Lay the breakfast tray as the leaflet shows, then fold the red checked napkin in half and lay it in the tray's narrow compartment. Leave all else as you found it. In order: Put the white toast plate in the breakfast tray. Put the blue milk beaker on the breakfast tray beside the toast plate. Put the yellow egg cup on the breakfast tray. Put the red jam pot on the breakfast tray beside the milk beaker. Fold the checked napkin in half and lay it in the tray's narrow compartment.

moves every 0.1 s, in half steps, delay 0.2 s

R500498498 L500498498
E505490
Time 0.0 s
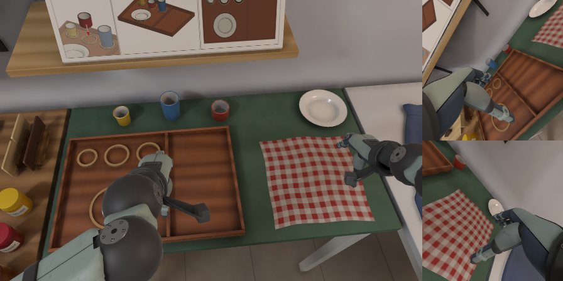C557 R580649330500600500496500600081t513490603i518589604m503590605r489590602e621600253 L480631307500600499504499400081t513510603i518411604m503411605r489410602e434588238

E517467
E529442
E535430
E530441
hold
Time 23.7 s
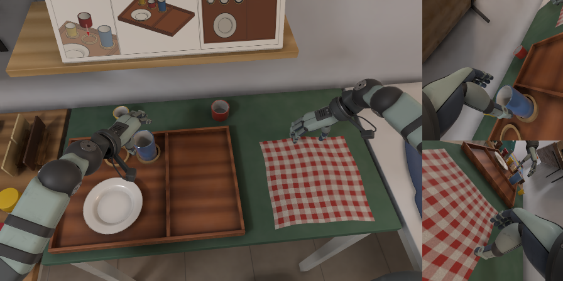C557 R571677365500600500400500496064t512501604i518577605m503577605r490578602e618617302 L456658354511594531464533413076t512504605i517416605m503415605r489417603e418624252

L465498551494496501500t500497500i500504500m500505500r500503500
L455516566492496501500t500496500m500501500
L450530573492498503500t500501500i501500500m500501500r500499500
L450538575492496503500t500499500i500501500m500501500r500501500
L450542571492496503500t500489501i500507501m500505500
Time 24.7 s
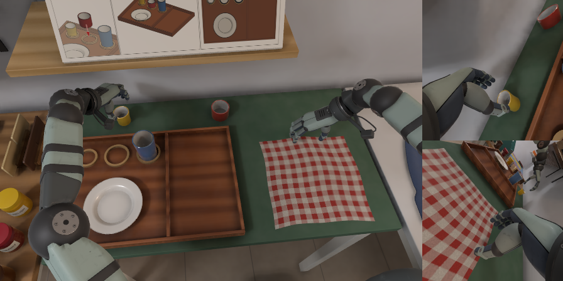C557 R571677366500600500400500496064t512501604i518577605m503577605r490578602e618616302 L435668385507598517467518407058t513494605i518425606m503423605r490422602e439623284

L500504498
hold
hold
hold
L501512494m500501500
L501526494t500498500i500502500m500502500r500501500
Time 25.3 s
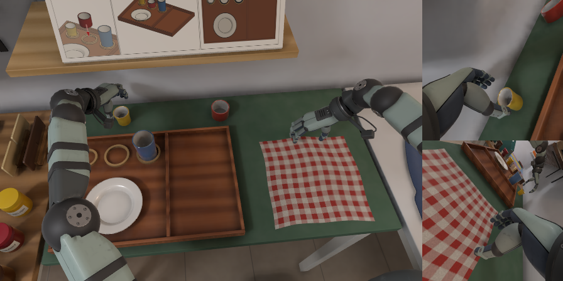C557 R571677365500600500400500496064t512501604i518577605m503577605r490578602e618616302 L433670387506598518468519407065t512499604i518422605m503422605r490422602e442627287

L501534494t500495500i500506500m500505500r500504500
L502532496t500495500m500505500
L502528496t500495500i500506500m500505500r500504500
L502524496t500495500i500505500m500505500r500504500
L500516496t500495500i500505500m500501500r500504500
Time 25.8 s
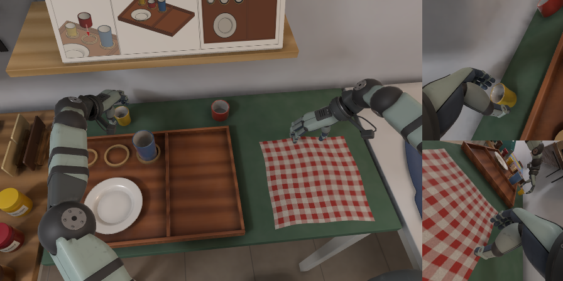C557 R571677365500600500400500496064t512501604i518577605m503577605r490578602e618616302 L433677386506598518468519407057t513496604i518427605m503426605r490425602e439629286

Lt500495500i500505500m500499500r500505500
Lt500495500i500505500r500505500
Lt500496500i500499500r500505500
Lt500496500i500498500r500505500
Lt500496500r500505500
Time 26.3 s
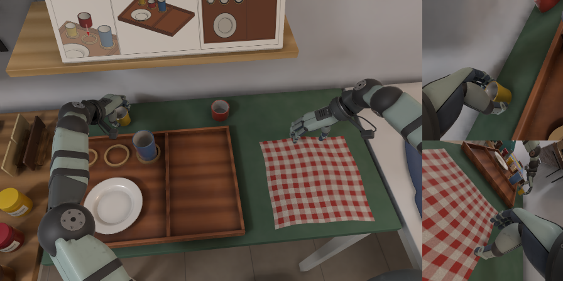C557 R571677365500600500400500496064t512501604i518577605m503577605r490578602e618616302 L433680386506598518468519407046t513489604i518433605m503428605r490431602e438631286

Lt500496500r500505500
Lt500496500r500506500
Li500503500m500501500r500498500
Lt501486497i500509499m500505499
Lt502476493i500514498m500508499
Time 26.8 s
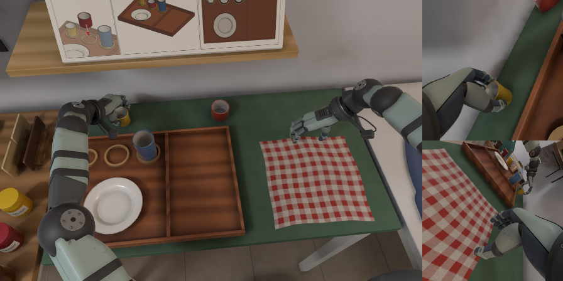C557 R571677365500600500400500496064t512501604i518577605m503577605r490578602e618616302 L433680386506598518468519407042t513484605i518431605m503427605r489438603e438631286

Lt502474492i499516498m500508499r500501499
L502494496t502478494m501508499r500504499
L502482496t501483496i499514498m501507499
L499466492
L492456479500502500500t501482495m500505499
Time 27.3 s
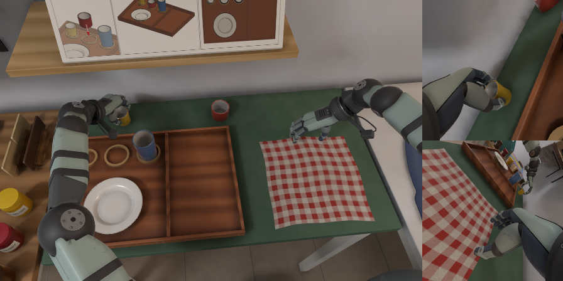C557 R571677365500600500400500496064t512501604i518577605m503577605r490578602e618616302 L433680386506598518468519407036t513481604i517433606m503431605r489436602e439630286

L482454464t501479494m500505499
L470462443500504500500t501476493i500515497m500506499e466482458
L460474425t502474491i500516497m500507499r501503500
L455486415500504500500t502473491i499517497
L455496413
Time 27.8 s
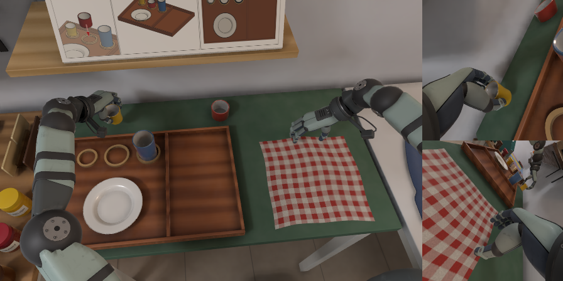C557 R571677365500600500400500496064t512501604i518577605m503577605r490578602e618616302 L429671379507598518466519408037t513482604i518434605m503431605r489437602e434625280

L455502415500504500500m501508499r500504499
L458504421
L468506438
L478506458
L490506477
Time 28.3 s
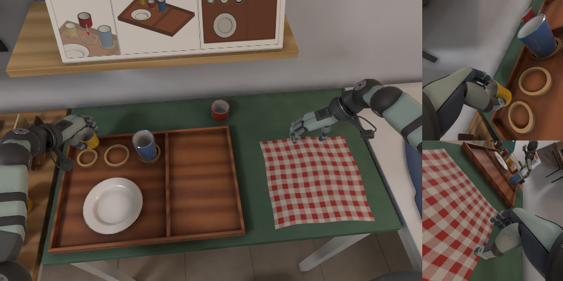C557 R571677365500600500400500496064t512501604i518577605m503577605r490578602e618616302 L416670357507598518463519409036t513481604i517434605m503432605r489437602e421624259

L499506492
L502502498
hold
hold
hold
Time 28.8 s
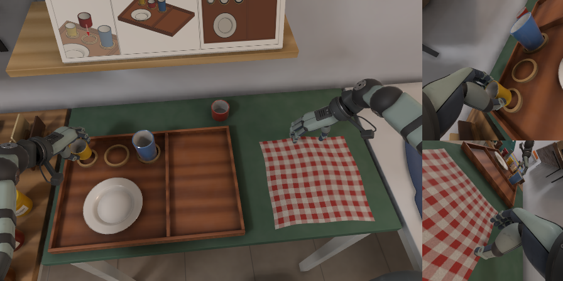C557 R571677365500600500400500496064t512501604i518577605m503577605r490578602e618617302 L413672351508598518463519409036t513481604i517434605m503432605r489438602e418626254

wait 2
L502496496
hold
L502496498
hold
L504500498500502502500
L505508492494502503500
L507516491490500503500
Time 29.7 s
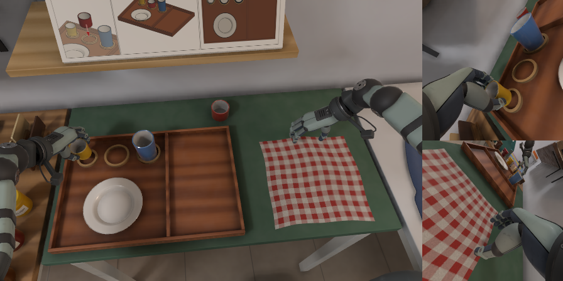C557 R571677365500600500400500496064t512501604i518577605m503577605r490578602e618616302 L413672351508598518463519409036t513481604i517434605m503432605r489438602e418626254

L504516498
L501516506t500479494i500513498m500506499r500502500
L502514504t500493499i500504500m500502500r500501500
L502510498504500500500t500501500i500499500m500499500r500499500
hold
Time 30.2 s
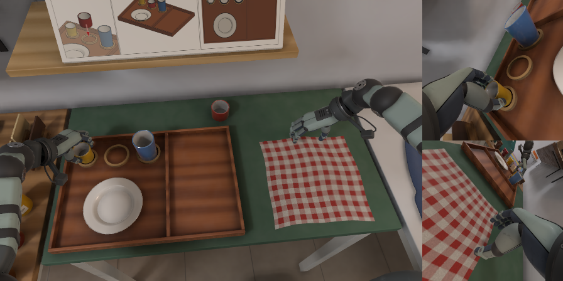C557 R571677365500600500400500496064t512501604i518577605m503577605r490578602e618616302 L414677351506599513463514408037t513482605i518434606m503431605r489437602e419626256

L502498496i500499500m500499500r500499500
Lt500501500i500499500m500499500r500499500
Lt500502500i500497500m500497500r500497500
Lt500509500i500493500m500494500r500492500
Lt500513500i500491500m500491500r500490500
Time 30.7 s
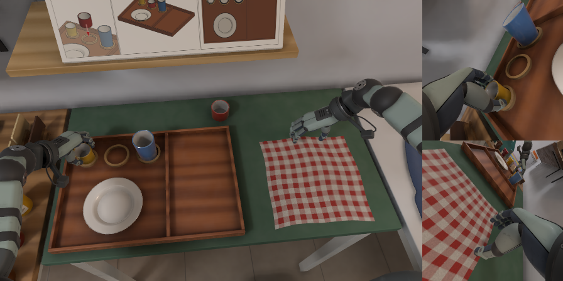C557 R571677365500600500400500496064t512501604i518577605m503577605r490578602e618616302 L414678351506599514463516409042t513484605i518431606m503429605r489435602e419627255

L502496496t499505500i500499500m500499500r500497500
L502486496t499503500i500499500m500498500r501498500
L502470498t500504500i500497500m500496500r501496500
L502456498t500506500i500495500m500494500r500493500
L506450501t500504500i500498500m500498500r500496500
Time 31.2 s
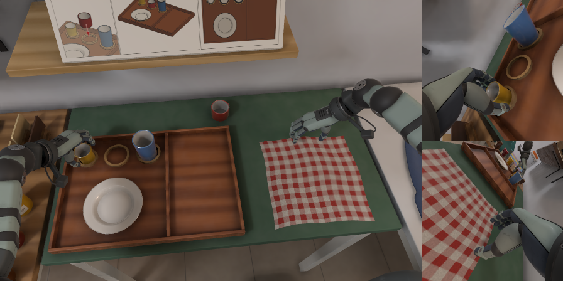C557 R571677365500600500400500496064t512501604i518577605m503577605r490578602e618616302 L414675351506599515463516409058t513494605i518424606m503422605r490427602e419625255

L521456514t500505500i500497500m500497500r500495500
L539468528t500504500i500497500m500497500
L561480547500498500500t500504500r500496500
L576490560
L586496563502498500500m501501500e530500555
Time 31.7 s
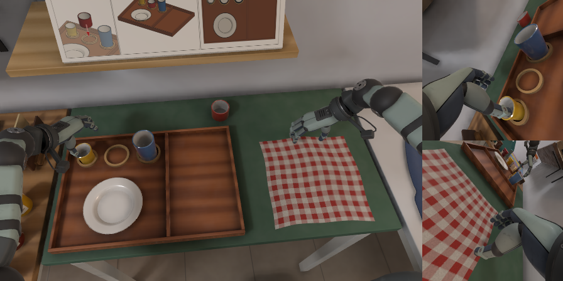C557 R571677365500600500400500496064t512501604i518577605m503577605r490578602e618616302 L422665357506599514463516408072t513502605i518419606m503417605r490419603e423620261

L588498562
L590502560502498498500m500502500
L593502556
L595504550
L598502546502498500500
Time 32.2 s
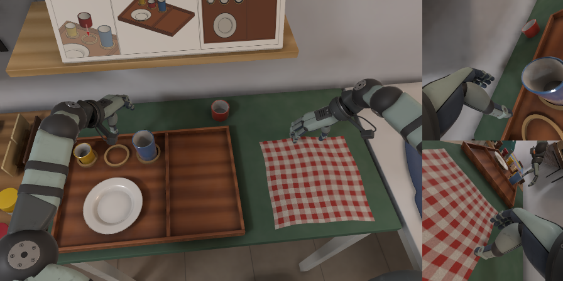C557 R571677365500600500400500496064t512501604i518577605m503577605r490578602e618617302 L445666375506599515465517408072t512503605i518419606m503418605r490418603e433619275

L598504542
L601504537502498498500
L603504531
L604502527502498500500e556506542
L606504523502498500500
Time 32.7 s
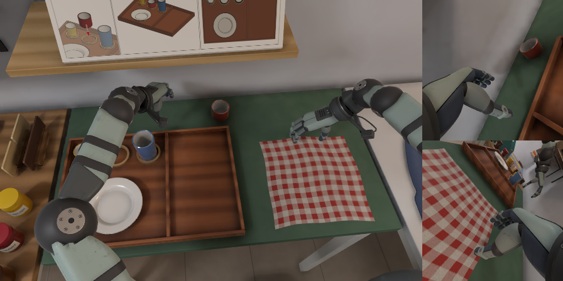C557 R571677365500600500400500496064t512501604i518577605m503577605r490578602e618617302 L470667385506598516466517408072t513503605i518419606m503418605r490418603e444618285

L605504519
L603506515
L599506510502498500500
L582508507
L558508504
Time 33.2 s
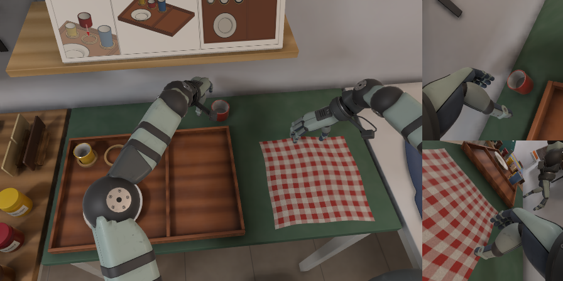C557 R571677365500600500400500496064t512501604i518577605m503577605r490578602e618616302 L498668391506598517467518407072t513503605i518419606m503418605r490418603e460618294

L532508501
L512506499
L500504498500500498500
hold
hold
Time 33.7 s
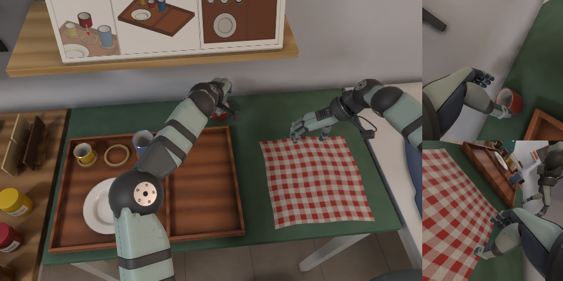C557 R571677365500600500400500496064t512501604i518577605m503577605r490578602e618616302 L510671393506598518468519407072t513503605i518419606m503418605r490418603e469619298

hold
hold
hold
L494500495
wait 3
L496518500m500501500
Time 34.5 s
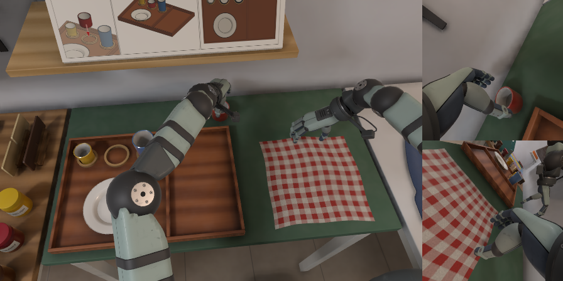C557 R571677365500600500400500496064t512501604i518577605m503577605r490578602e618616302 L509671393506598518468519407072t513503605i518419606m503418605r490418603e469619297

L494536501t500496500i500504500m500504500r500504500
L494542501m500505500
L496536498m500505500
L498522496t500497500i500503500m500505500r500504500
Lt500497500i500503500m500505500r500504500
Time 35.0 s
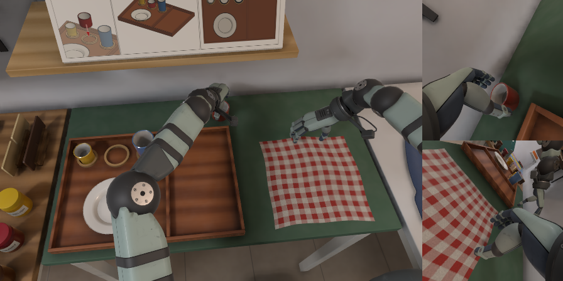C557 R571677366500600500400500496064t512501604i518577605m503577605r490578602e618616302 L508679393506598518468519407065t513499605i518422606m503422605r490422603e467623299

Lt500497500i500503500m500505500r500504500
L498498498t500497500i500503500m500499500r500504500
Lt500497500i500503500r500504500
Lt500497500i500503500r500504500
Lt500497500i500503500r500505500
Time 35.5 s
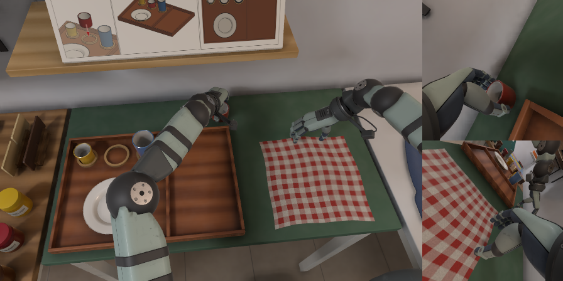C557 R571677365500600500400500496064t512501604i518577605m503577605r490578602e618616302 L508680393506598518468519407057t513496605i518426606m503426606r490427602e467624299

Lt500497500i500503500r500505500
Lt500501500i500499500r500502500
Lt500491500i500505500m500503500r500499500
Lt501479497i499511499m500507499
Lt502471495i499516498m500509499
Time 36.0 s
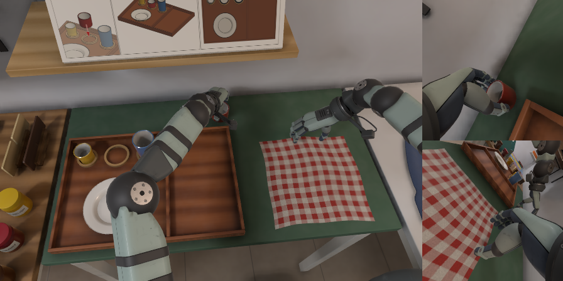C557 R571677365500600500400500496064t512501604i518577605m503577605r490578602e618616302 L508680393506598518468519407054t513493605i518428606m503425605r490433603e467624299

Lt502474495i499516498
Lt502472494i500520497m501511499r500502500
Lr500504500
hold
L498496498t502472493r500504499
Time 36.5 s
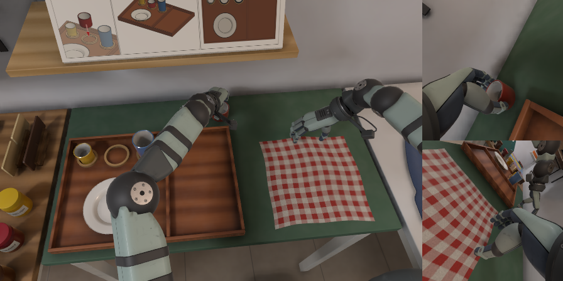C557 R571677365500600500400500496064t512501604i518577605m503577605r490578602e618616302 L508680393506598518468519407049t513490605i518429606m503428605r490432603e467624299

L494484497
L484472498
L460468502e488500497
L435470507500502500500
L413476509
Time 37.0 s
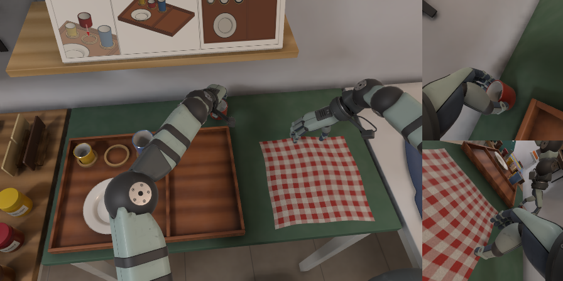C557 R572677365499600500400499496064t512501604i518577605m503577605r490578602e618616302 L504676394506598518468519407048t513490605i519430605m504429605r489434602e465622298

L399480507502502500500
L396484499
L394486493500502500500
L395488483
L398488473500502500500
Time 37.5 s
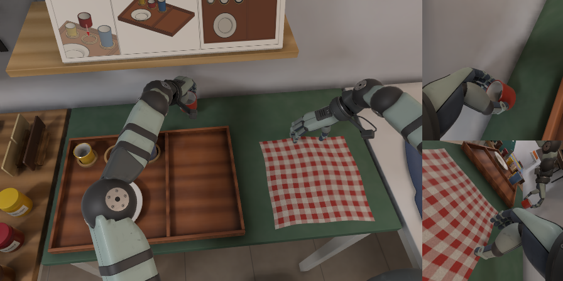C557 R571677366500600500400500496064t512501604i518577605m503577605r490578602e618617302 L481671395507598518466519408048t513490605i519430605m504429605r489434602e458623295

L404488460
L409490444500502500500
L419488431e431498445
L428490422
L437492413500502502500
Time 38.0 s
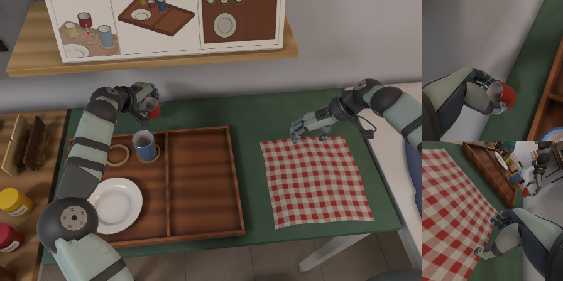C557 R571677365500600500400500496064t512501604i518577605m503577605r490578602e618616302 L452669383507598518465519408048t513490605i519430605m504429605r489434602e439621282

L443496408
L449498408500502500500
L455504413
L469510430
L481514454
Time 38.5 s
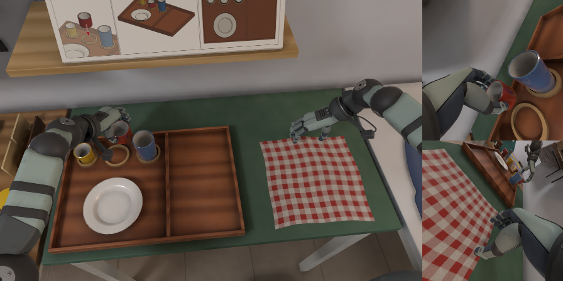C557 R571677365500600500400500496064t512501604i518577605m503577605r490578602e618616302 L438668362507598518463519409048t513490605i519430605m504429605r489434602e424621264

L490514477
L497510492
L502504496
hold
hold
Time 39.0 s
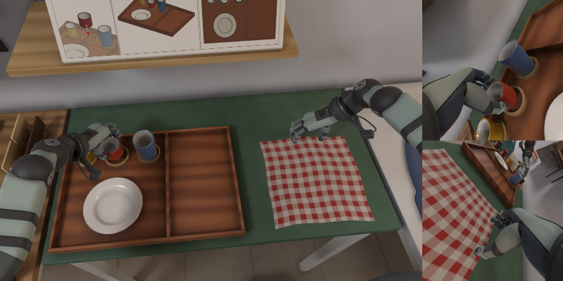C557 R571677366500600500400500496064t512501604i518577605m503577605r490578602e618617302 L434672354507598518463519409048t513490605i519430605m504429605r489434602e419625254

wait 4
L504496500
hold
hold
hold
L504508496492500499500
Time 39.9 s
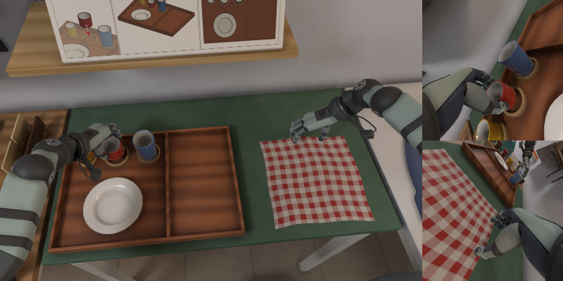C557 R571677365500600500400500496064t512501604i518577605m503577605r490578602e618617302 L434672354507598518463519409048t513490605i519430605m504429605r489434602e419625254

L506518497484500500500
L504520502488500501500
L501516508t500478496i499514498m500507499r501502500
L500514504502500500500t500492500i499505500m500502500r500501500
L500510496504500500500t500501500i500499500m500499500r500499500
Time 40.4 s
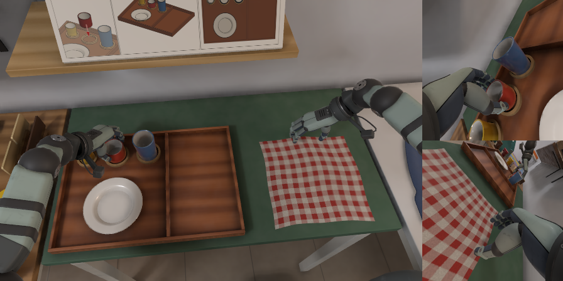C557 R571677366500600500400500496064t512501604i518577605m503577605r490578602e618617302 L434676354507599510463512408049t513490605i518430605m503429605r490434602e421624258

L503504494504500500500
Li500499500m500499500r500498500
Lt500500499i500499500m500499500
Lt500502500i500497500m500497500r500497500
Lt500507500i500493500m500494500r500492500
Lt500510500i500491500m500491500r500489500
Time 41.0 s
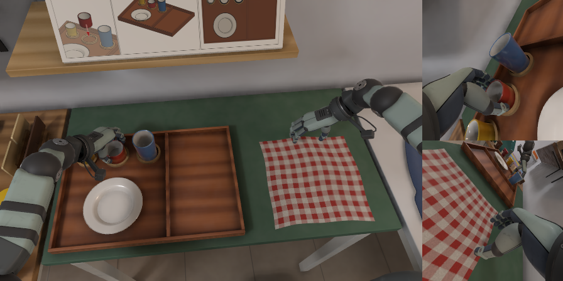C557 R571677365500600500400500496064t512501604i518577605m503577605r490578602e618617302 L434678354507599512463514408053t513493604i518428605m503427605r489432602e420625257

Lt500507500i499494500m500494500r500491500
L500496498t500501500i499499500m500499500r500496500
L500486498t500501500i499500500m500499500r500497500
L502472498
L502456496500502500500i500499500m500499500r500498500
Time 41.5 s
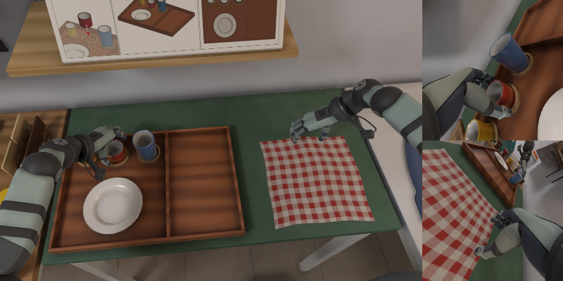C557 R571677365500600500400500496064t512501604i518577605m503577605r490578602e618617302 L434677354507599512463514408069t513501604i518420606m503419606r489421602e420625257

L504446496t500498500i500501500m500501500r500501500
L515438494500508502500t500498500i501500500m500499500r500502500
L529430491500516504500t500492501i500503501m500501500r500503500
L552438483500520504500t500499500i500501500r500501500
L573454477498520502500i500502500m500504500r500501500e512482503
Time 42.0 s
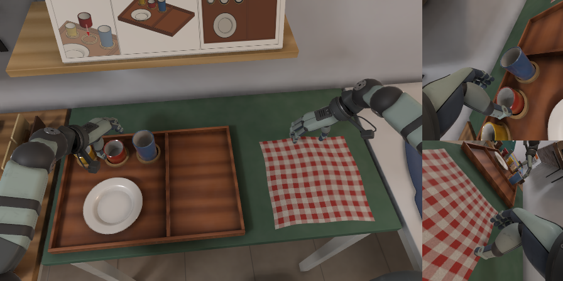C557 R571677365500600500400500496064t512501604i518577605m503577605r490578602e618617302 L436664354507599512459513410068t513500604i518420606m503419606r489421602e423618257

L589474473498522502500t500491500i500504500m500502500
L600492470498522502500t500501500i500499500m500500499
L604504469500522502500i500500499m500501500
L604510469500524504500
L602514468498524504500
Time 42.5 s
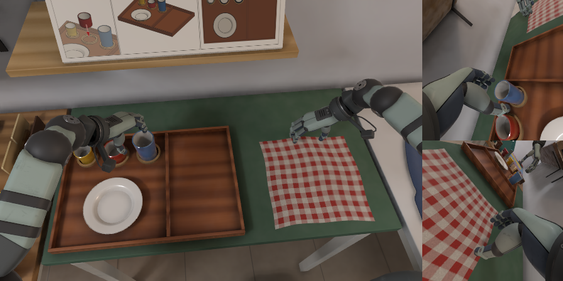C557 R571677365500600500400500496064t512501604i518577605m503577605r490578602e618617302 L455656348507599509443511419059t513494605i518423606m503421605r489422602e425614257

L604516471498524502500
L602516468498524502500
L602516468498524502500
L602516470498522502500e526492535
L602516470500522502500e530492539
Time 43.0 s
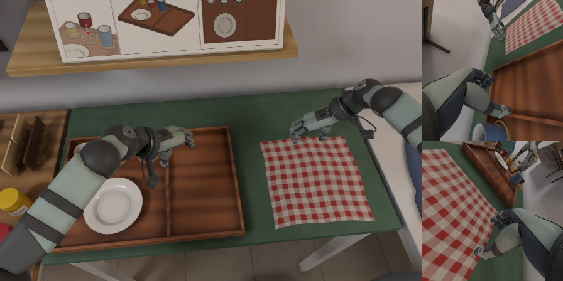C557 R571677365500600500400500496064t512501604i518577605m503577605r490578602e618617302 L483660340505600506426508433064t513499605i518423605m503422606r489422602e428611260

L602516468500524502500e536488540
L602514468498524502500e544486545
L602516468498524502500e549488547
L602516470500522502500e555490546
L602516468500522502500e561492547
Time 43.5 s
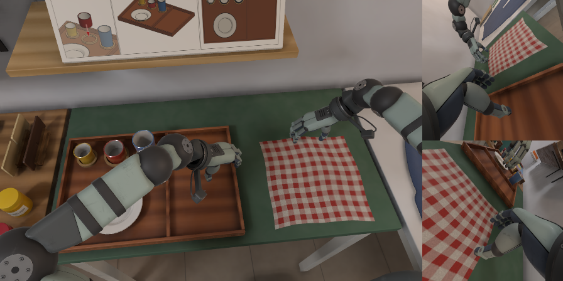C557 R571677365500600500400500496064t512501604i518577605m503577605r490578602e618616302 L514665331504600503412505453064t513499605i518423605m503422606r489422602e440607273

L602516468498524502500
L602516468498524502500
L600516468498522502500
L600514470500522502500
L600516470500522502500
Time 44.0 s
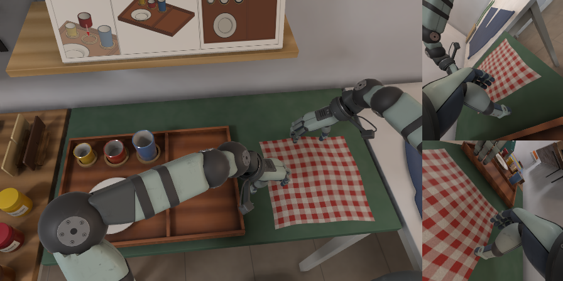C557 R571677365500600500400500496064t512501604i518577605m503577605r490578602e618617302 L542670323502600501404502473064t513499605i518423605m503422606r489422602e459604284

L598518468500518502500
L594518470500512500500e580514526
L575516476500506500500
L550514483
L527512489
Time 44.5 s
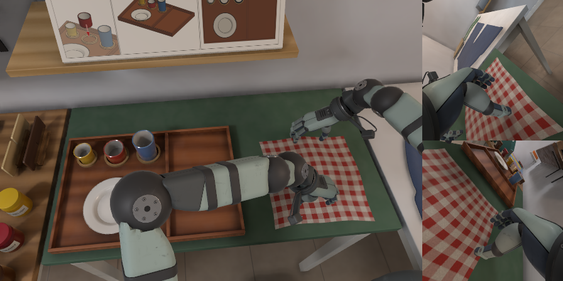C557 R572677365499600500400499496064t512501604i518577605m503577605r490578602e618617302 L568674315500600500401500489064t513499605i518423605m503422606r489422602e481606291

L509508495500500498500
L498504498
hold
hold
hold
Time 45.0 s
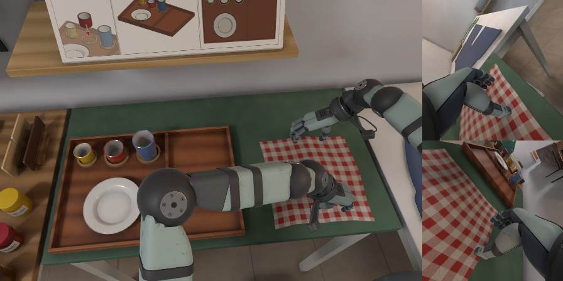C557 R571677365500600500400500496064t512501604i518577605m503577605r490578602e618617302 L573677313500600500401500489064t513499605i518423605m503422606r489422602e485607292

hold
hold
L496498498
hold
L496498498
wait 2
R503512494 L496514502
